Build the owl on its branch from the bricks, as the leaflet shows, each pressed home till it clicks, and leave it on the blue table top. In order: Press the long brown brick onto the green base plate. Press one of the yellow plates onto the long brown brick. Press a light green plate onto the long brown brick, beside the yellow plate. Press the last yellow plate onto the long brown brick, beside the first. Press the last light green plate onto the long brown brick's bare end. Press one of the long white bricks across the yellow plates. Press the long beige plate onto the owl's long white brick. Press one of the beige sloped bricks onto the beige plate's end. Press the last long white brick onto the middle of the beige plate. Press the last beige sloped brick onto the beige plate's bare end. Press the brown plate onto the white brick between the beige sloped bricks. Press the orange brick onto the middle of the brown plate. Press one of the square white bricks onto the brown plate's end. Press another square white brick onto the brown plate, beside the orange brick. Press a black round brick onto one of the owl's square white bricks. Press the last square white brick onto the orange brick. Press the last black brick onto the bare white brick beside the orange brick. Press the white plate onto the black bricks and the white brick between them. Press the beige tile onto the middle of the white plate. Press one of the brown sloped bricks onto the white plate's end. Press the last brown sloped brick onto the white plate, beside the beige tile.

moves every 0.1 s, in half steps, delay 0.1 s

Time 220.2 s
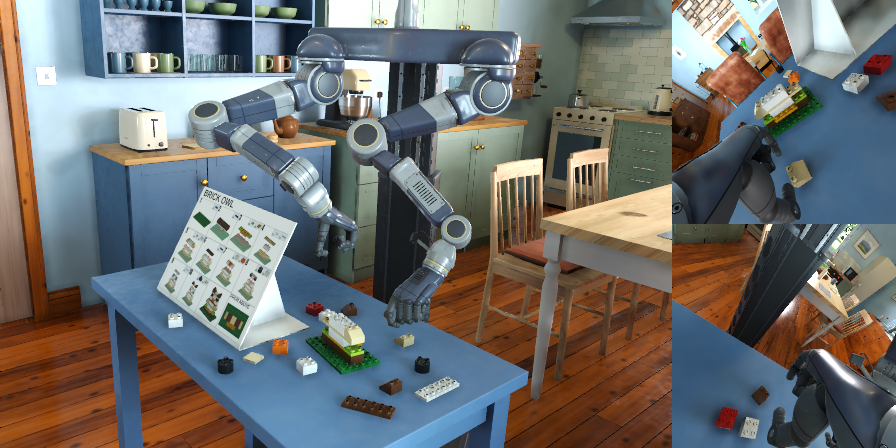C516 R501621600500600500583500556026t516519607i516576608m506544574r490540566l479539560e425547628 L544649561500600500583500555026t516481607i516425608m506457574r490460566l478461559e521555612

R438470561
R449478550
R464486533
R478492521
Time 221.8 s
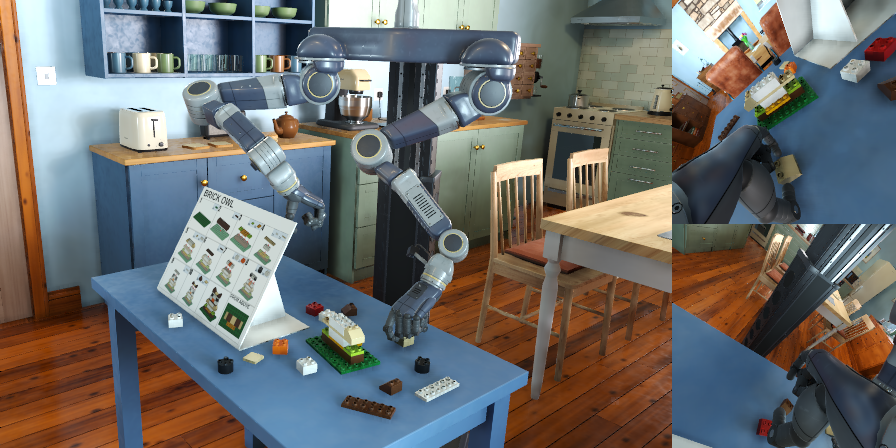C516 R484613616500600500583500556026t516519607i516576608m506544574r490540566l479539560e417538651 L544658562500600500582500558026t516481607i516425608m506457574r490460566l478461559e524561615

hold
L503500501
hold
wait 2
Lt501492500i501508500
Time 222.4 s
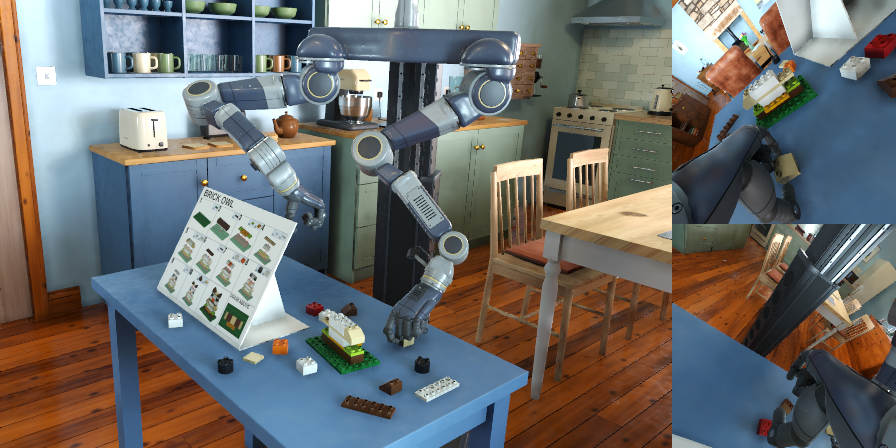C516 R484613616500600500583500556026t516519607i516576608m506544574r490540566l479539560e417538651 L545659562500600500582500558026t516481607i516425608m506457574r490460566l478461559e525562615

Lt501488500i501512500
Li501512500
Lt500499500i500500499
Lt500498497i501507495m500500498r500500499l501500499
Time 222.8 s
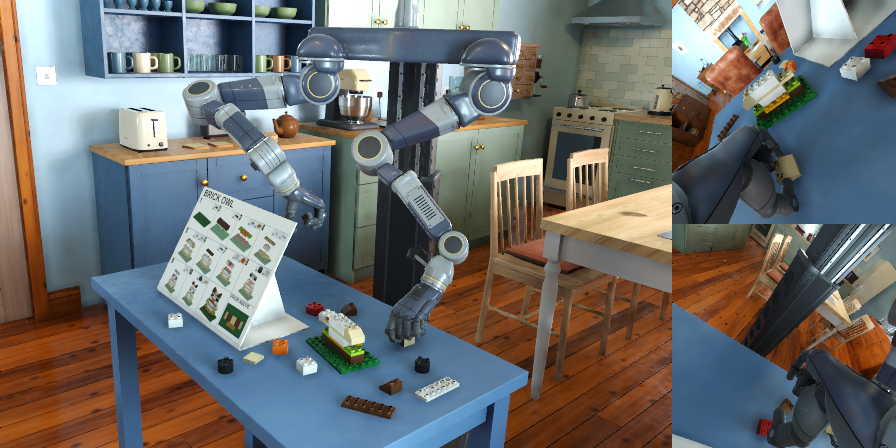C516 R484613616500600500583500556026t516519607i516576608m506544574r490540566l479539560e417538651 L544659562500600500582500558015t517475608i517432609m506457574r490460566l478461559e525562615

Lt501489494i503515491m500500497r500500497l501500497
Lt502482492i504519490m500500497
R503498501 Lm500500497r500500497l501500497
L498490501t502479491i504522489m500500497r500500497
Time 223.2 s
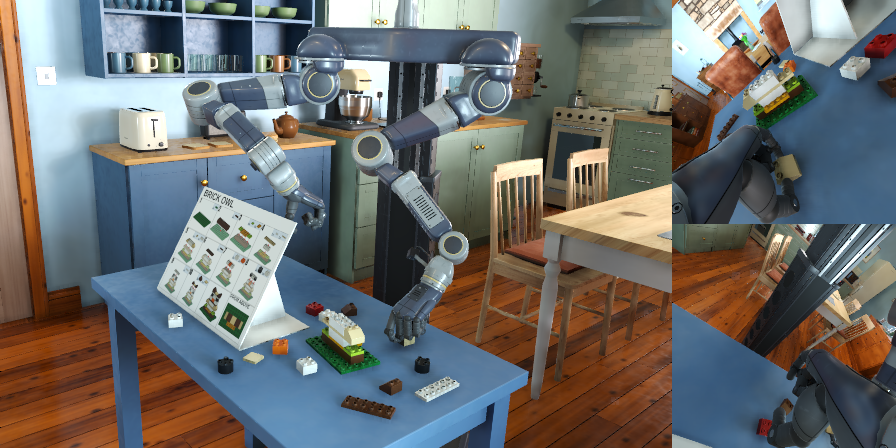C516 R484613616500600500583500556026t516519607i516576608m506544574r490540566l479539560e417538651 L544659562500600500582500558016t517475606i519433607m506457571r490460563l479461557e525562615

L494472502m500500497l500500498
L479456502500502500500m500500497r500500497l500500498e486474520
L459448499500504500500e485470540
L441444497500506500500m500500497r500499497l500499498e482460543
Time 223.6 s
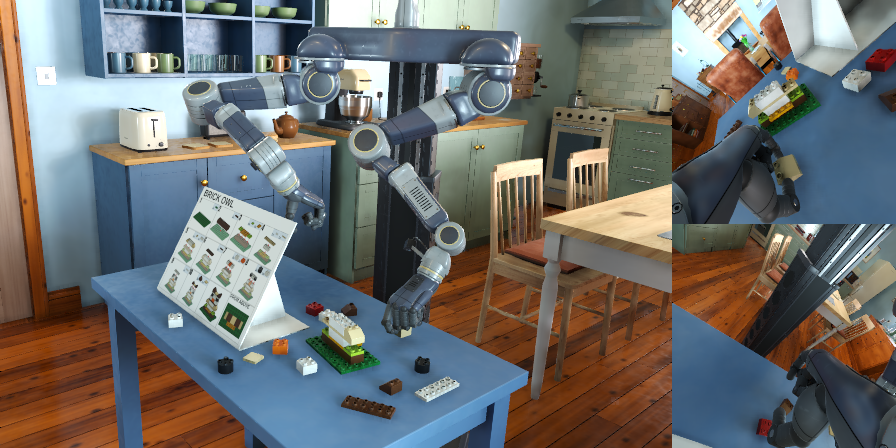C516 R484613615500600500583500556026t516519607i516576608m506544574r490540566l479539560e417538651 L541652562500600500582500557016t518475607i517434608m507457567r490460560l479461554e523558617

L431444499500506500500e487462550
L426446497500504500500e489460543
L422450498501504502500m500499498r500499499l500499499e485450527
L421456496501506502500e483444517
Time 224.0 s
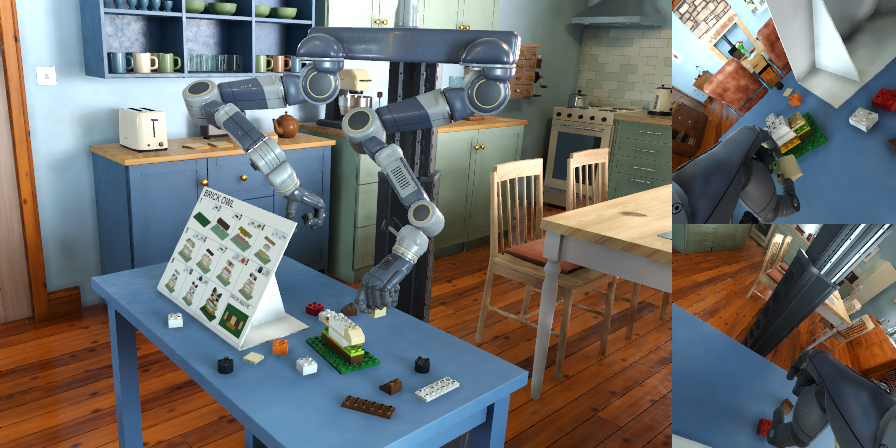C516 R484613616500600500583500556026t516519607i516576608m506544574r490540566l479539560e417538651 L525640561501600500584499554016t518475607i517434608m507456565r490459558l479460552e520550628

L418462498500506500500e488450509
L422478498498506501500m500499499r499499499l500499499e491460504
L435500497498504501500
L454516498500504500500
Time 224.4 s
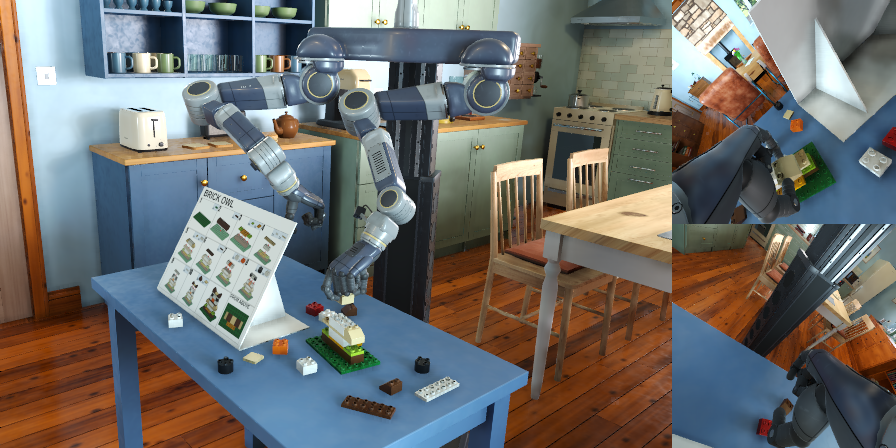C516 R484613616500600500583500556026t516519607i516576608m506544574r490540566l479539560e417538651 L507634560500600500587500550016t518475607i517434608m506455563r490458557l478458551e517539630

L477524500
L494524500e509532507
L500516500e511534513
L501506502e508520510
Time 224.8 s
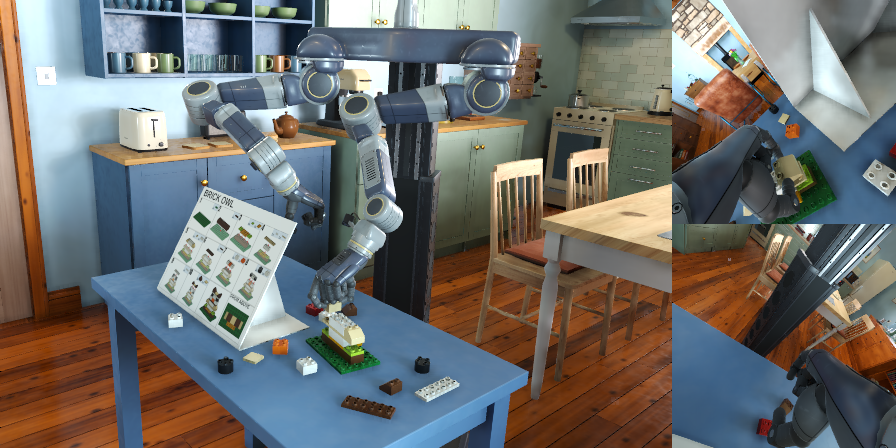C516 R484613615500600500583500556026t516519607i516576608m506544574r490540566l479539560e417538651 L502639560501600500587499549016t518475607i517434608m506455562r490458556l478458551e518542630

hold
hold
hold
hold
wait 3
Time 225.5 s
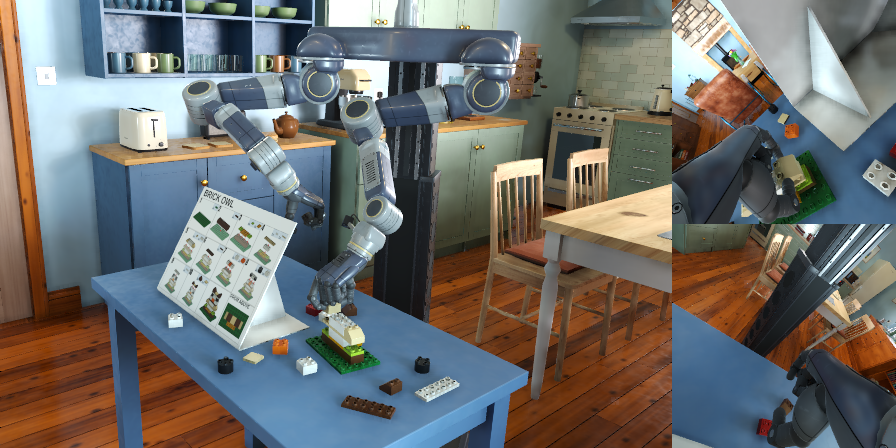C516 R484613615500600500583500556026t516519607i516576608m506544574r490540566l479539560e417538651 L502640560500600500587500549016t518475607i517434608m506455562r490458556l478458551e519545631

L505510496500504500500
L505518492499508498500
L505516492499506498500
L503510497
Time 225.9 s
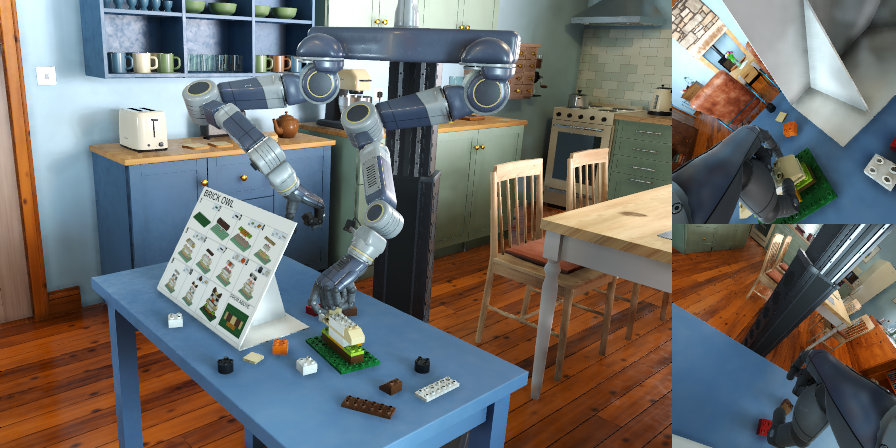C516 R484613616500600500583500556026t516519607i516576608m506544574r490540566l479539560e417538651 L503642559501600500589499546016t518475607i517434608m506455562r490458556l478458551e519547630

L503506501t500479490r500499499
L503504501
L503502501
hold
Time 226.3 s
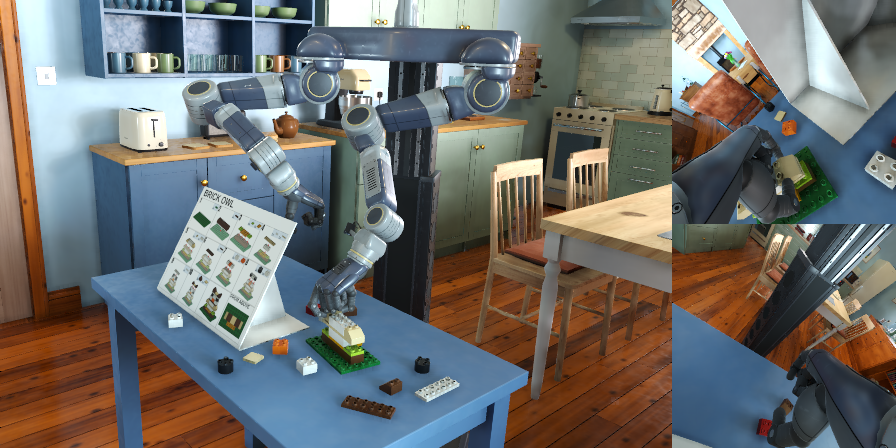C516 R484613616500600500583500556026t516519607i516576608m506544574r490540566l479539560e417538651 L503644558501600500589499545016t517475607i517434608m506455562r490457556l478458551e520548629

hold
hold
hold
hold
L503504501
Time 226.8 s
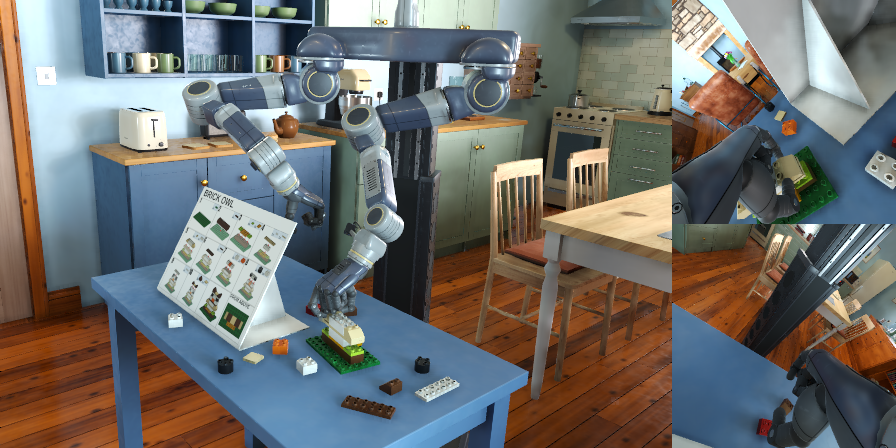C516 R484613615500600500583500556026t516519607i516576608m506544574r490540566l479539560e417538651 L503644558501600500589499546016t517475607i517434608m506455562r490457556l478458551e520549629

L503510501
L503514501
L503518501
L503518501
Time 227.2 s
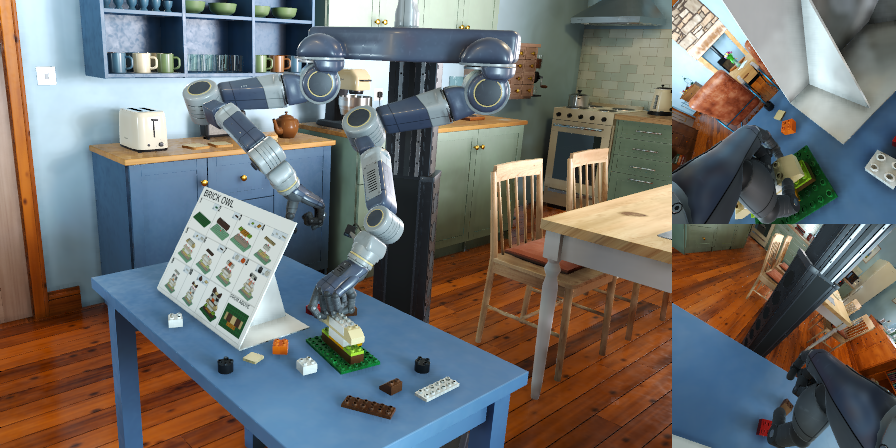C516 R484613616500600500583500556026t516519607i516576608m506544574r490540566l479539560e417538651 L503645558501600500589499546017t518475607i517433608m506455562r490457556l478458551e520549629

L503520501
L503520501
L503516501
L504506500e497496493
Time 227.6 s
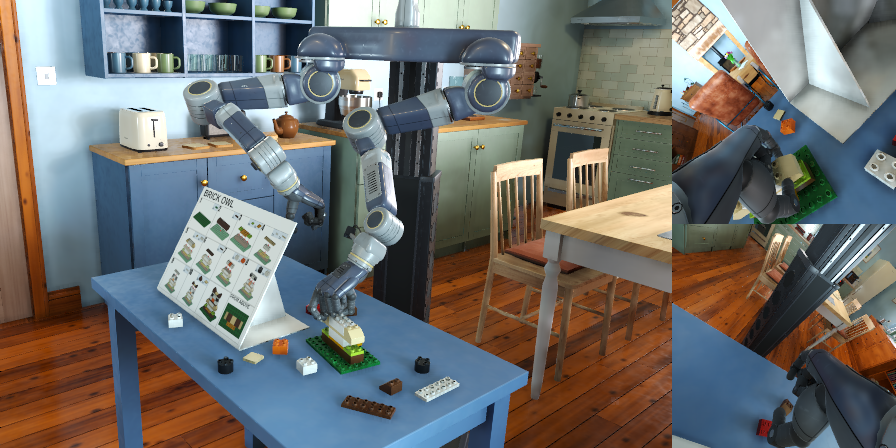C516 R484613616500600500583500556026t516519607i516576608m506544574r490540566l479539560e417538651 L503646558501600500589499546017t517476607i517433608m506455562r490457556l478458551e520550629

L504496500e494490496
L504494500e497494499
Le500498500
hold
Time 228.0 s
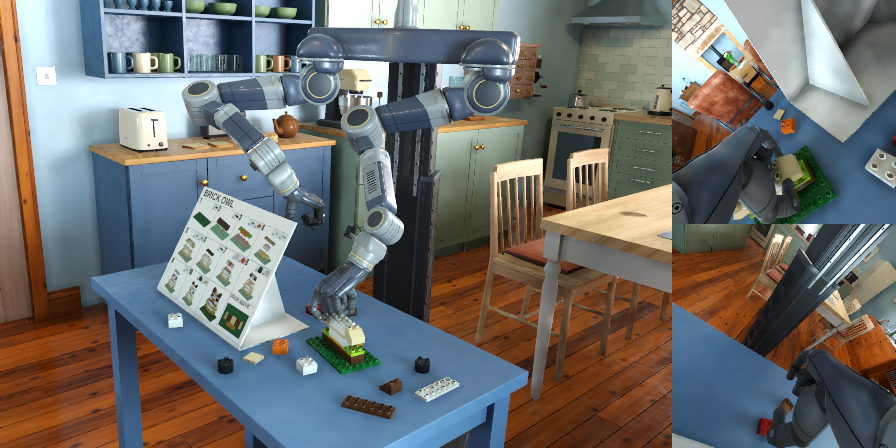C516 R484613615500600500583500556026t516519607i516576608m506544574r490540566l479539560e417538651 L503645558501600500589499546016t517475607i517434608m506455562r490457556l478458551e520549628

hold
L501498502
hold
L500498500
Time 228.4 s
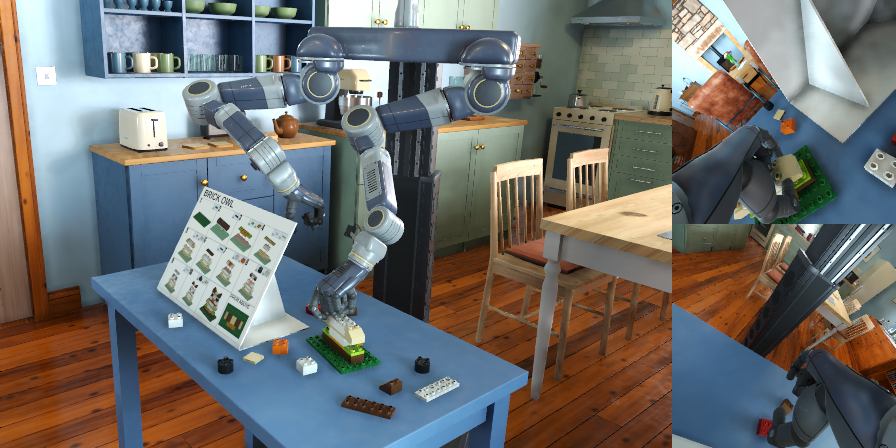C516 R484613616500600500583500556026t516519607i516576608m506544574r490540566l479539560e417538651 L503645558501600500589499545016t517475607i517434608m506455562r490457556l478458551e520549628

L500498500
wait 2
Lt501483493i503517491
Lt500494498i501506498
Lt500501500i500499500
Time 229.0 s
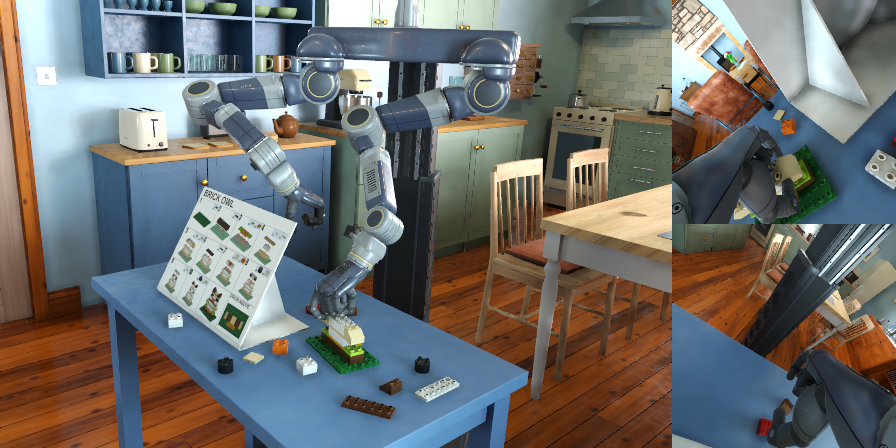C516 R484613616500600500583500556026t516519607i516576608m506544574r490540566l479539560e417538651 L503645558501600500589499546017t517475607i517434608m506455562r490457556l478458551e520549628

Lt500502500i500498500
Lt500504500i500497500
L502494499t499505500i499496500
L502476499t499505499i499493499m500501505r500502504l500502503
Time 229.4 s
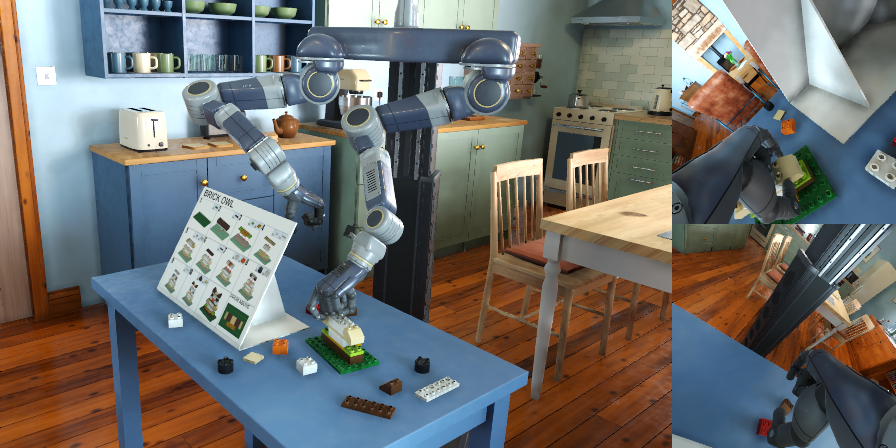C516 R484613616500600500583500556026t516519607i516576608m506544574r490540566l479539560e417538651 L503645558501600500589499546021t517479607i517431608m506455562r490457556l478458551e520549628

L503460492501498502500t499502499m500502507r500501503l500501503
L513464461501488502500m500502507r500501506l501502505
L525476426500478500500m500500506r500501504l501501503e489484444
L530486407500472500500m500500505e492488428
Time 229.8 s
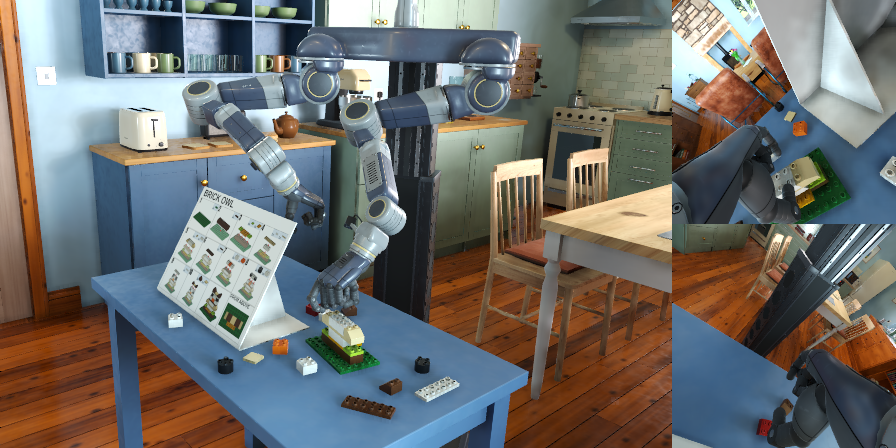C516 R484613616500600500583500556026t516519607i516576608m506544574r490540566l479539560e417538651 L504638552501600500586499551026t516482607i516424608m506457570r490459561l478460555e518545627

L530490400500470500500r500500502l500500502e498492422
L531496398498470501500r500500502e503496419
L531500398498470501500r500500502e509500419
L530506400499470503500r500500502l501500502e516502419
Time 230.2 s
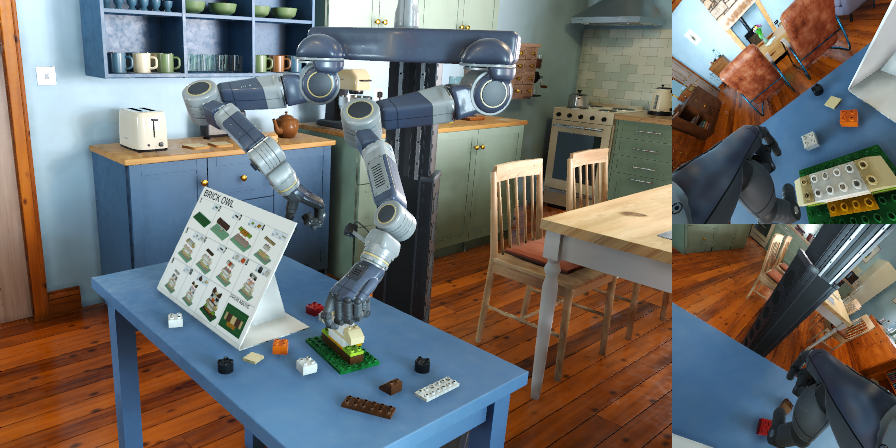C516 R484613615500600500583500556026t516519607i516576608m506544574r490540566l479539560e417538651 L510637530501600500573499569026t516482606i516424608m506457574r490460564l478460557e518543610

L530510400498470501500r500500502e521502417
L531518402498470501500e528508418
L528526406498470501500e535512420
L524536422498472501500
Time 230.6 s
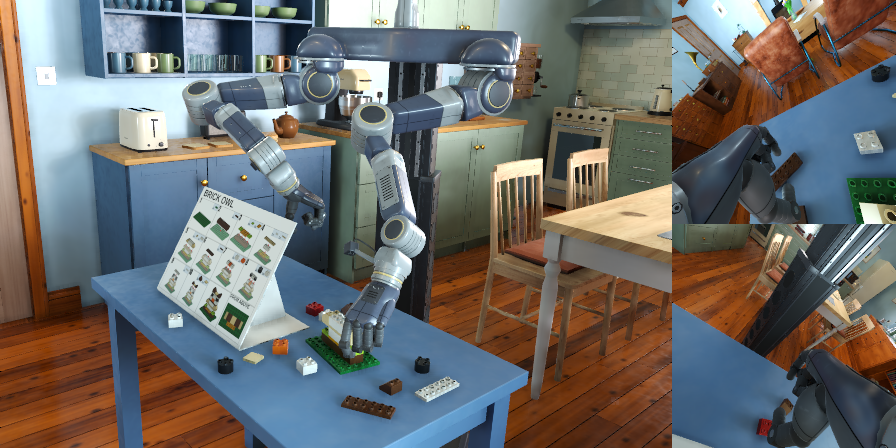C516 R484613615500600500583500556026t516519607i516576608m506544574r490540566l479539560e417538652 L516640508500600501555500583026t516482606i516424608m506457574r490460566l479460559e522544591

L519542443498478501500
L511540468498484501500
L505532485498488501500
L503520497498492501500e512524498
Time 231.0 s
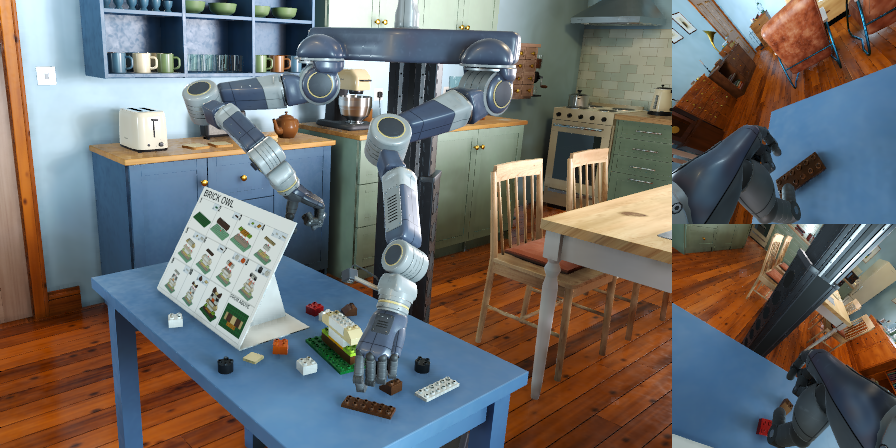C516 R484613615500600500583500556026t516519607i516576608m506544574r490540566l479539560e417538652 L520649496500600500542500591026t516482606i516424608m506457574r490460566l479460559e530548579

L503512501e507522506
hold
hold
hold
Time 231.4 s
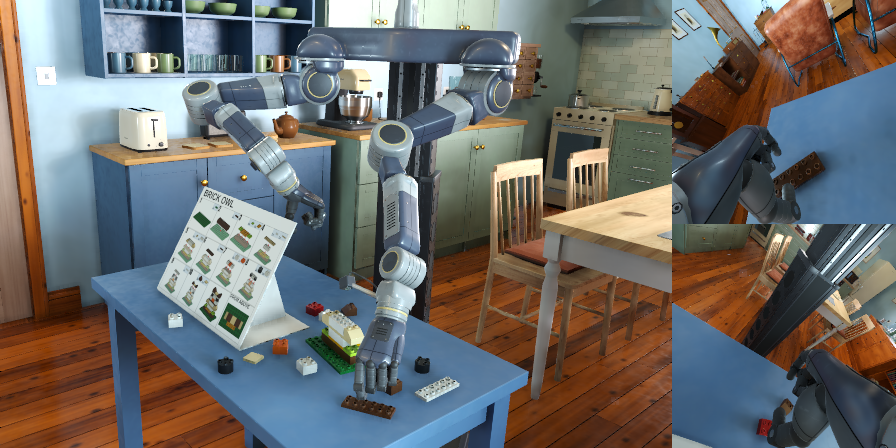C516 R484613616500600500583500556026t516519607i516576608m506544574r490540566l479539560e417538652 L520651496500600500539500592026t516482606i516424608m506457574r490460566l479460559e532552579

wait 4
L505500502
hold
hold
L503498503
hold
L503500503t500499500
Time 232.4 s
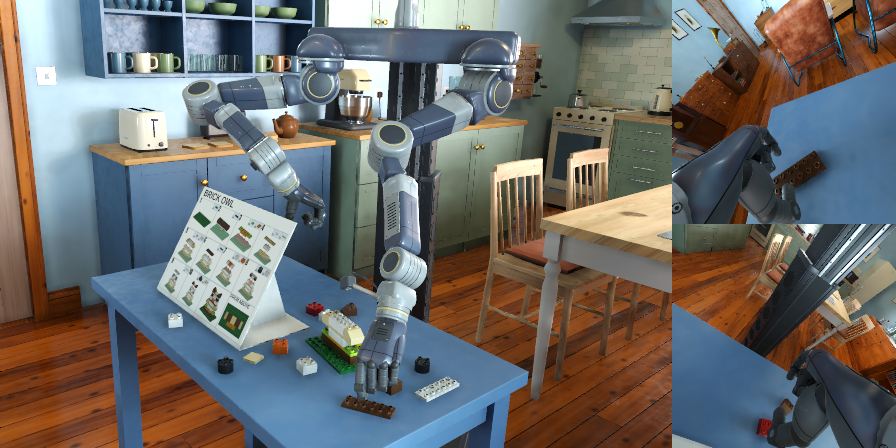C516 R484613615500600500583500556026t516519607i516576608m506544574r490540566l479539560e417538652 L520652496500600500539501592026t516482606i516424608m506457574r490460566l479460559e532552580

L503514503t500496499i500504499m500500499r500500499
L503530503502500499500t500499500i500501500m500499500r500501500
L503538503t501496499i501504499m500500499r500500499l500500499
L503534503t500501500i500500501m500500501r500500501l500501500
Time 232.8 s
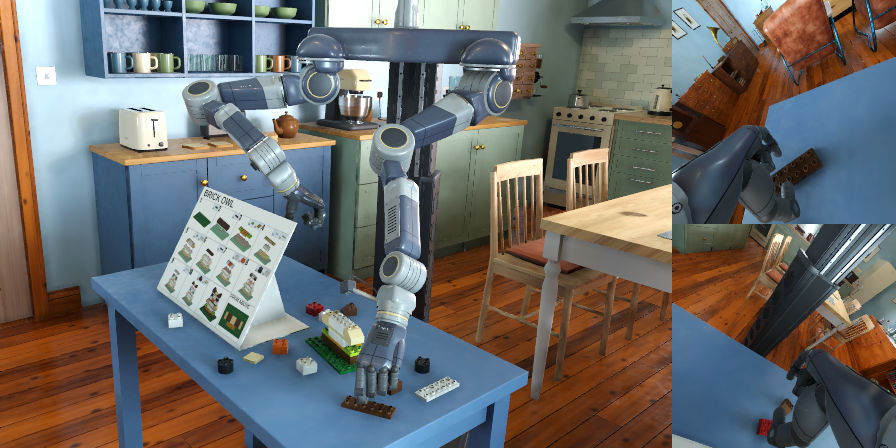C516 R484613616500600500583500556026t516519607i516576608m506544574r490540566l479539560e417538652 L520655496500600500539500592023t516479606i516426607m506457574r490460566l479460559e533554579

L503524503
L501514504l500500501
L503508503i500499500
hold
